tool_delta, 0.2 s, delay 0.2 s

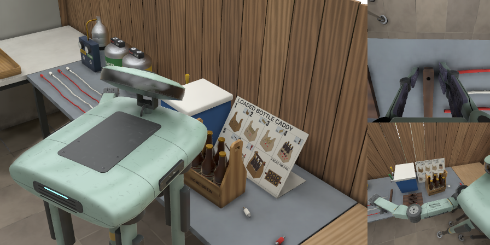R -342 1242 1861, 0 100 0, -62 0 78, 46. Base. Camera 1261, 0 53 85, 100 0 0

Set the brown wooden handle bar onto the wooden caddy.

R500500500500500501455 B500500500
